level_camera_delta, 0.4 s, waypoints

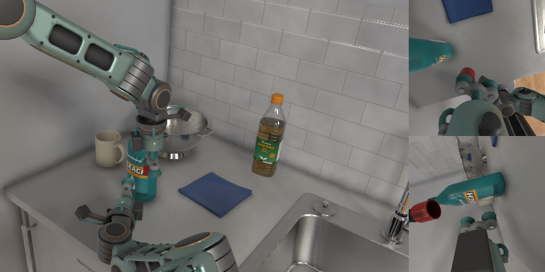R -142 584 807, -3 1 100, 1 100 0, 40. L -79 491 777, 4 100 4, 35 3 -94, 0. Camera 1592, 4 45 89, 100 -9 0

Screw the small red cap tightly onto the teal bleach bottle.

R527498544499499499500 L450395520499489494500
